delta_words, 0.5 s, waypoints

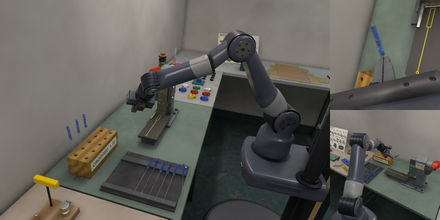R -107 499 953, -34 78 53, 94 25 23, 1. Base. Camera 660, 3 46 89, 100 -6 0

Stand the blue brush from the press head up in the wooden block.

R left 76 up 32 near 73 tipaway 26 ccw 18 tipleft 10 close 1 B500500500
